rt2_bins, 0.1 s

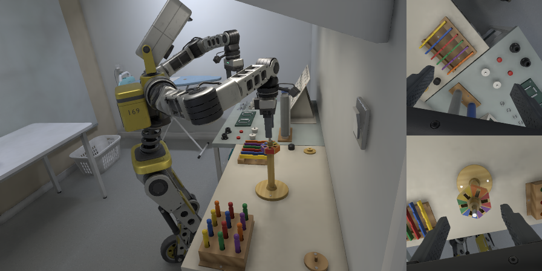R 360 -384 259, 1 -1 -100, -58 -82 0, 74. L 403 -9 338, 0 0 -100, 0 100 0, 110. Base. Camera -61 -1116 628, 22 89 -40, 94 -30 -13

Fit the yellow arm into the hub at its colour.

0 128 128 130 128 128 128 84 128 128 128 128 128 128 0 128 128 128
